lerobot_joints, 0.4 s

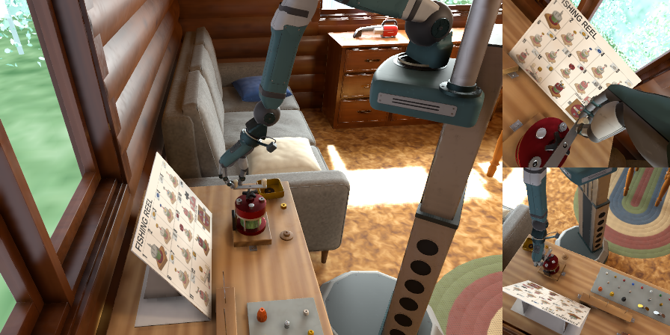R joints -41 63 104 -20 0, 454 359 189, -6 -5 -100, 75 65 -7, 8, tips 15 36 124, 21 59 125, 4 57 124. Torso joints 939. Base. Camera -72 1126 839, 44 -72 -54, -86 -51 -1
{"j1.pos": -40.7, "j2.pos": 63.0, "j3.pos": 104.2, "j4.pos": -19.9, "j5.pos": -0.1, "grip.pos": 8, "thumb_x.pos": 15.3, "thumb_y.pos": 35.7, "thumb_z.pos": 124.0, "index_x.pos": 21.1, "index_y.pos": 59.3, "index_z.pos": 124.8, "middle_x.pos": 4.0, "middle_y.pos": 57.3, "middle_z.pos": 124.4, "t1.pos": 938.9, "forward.pos": 0.0, "left.pos": 0.0, "turn_left.pos": 0.0}

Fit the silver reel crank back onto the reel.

{"j1.pos": -40.7, "j2.pos": 64.3, "j3.pos": 103.3, "j4.pos": -20.3, "j5.pos": -0.2, "grip.pos": 0, "thumb_x.pos": 16.9, "thumb_y.pos": 47.1, "thumb_z.pos": 120.1, "index_x.pos": 20.3, "index_y.pos": 50.8, "index_z.pos": 121.9, "middle_x.pos": 4.2, "middle_y.pos": 56.1, "middle_z.pos": 124.1, "t1.pos": 938.9, "forward.pos": 0.0, "left.pos": 0.0, "turn_left.pos": 0.0}
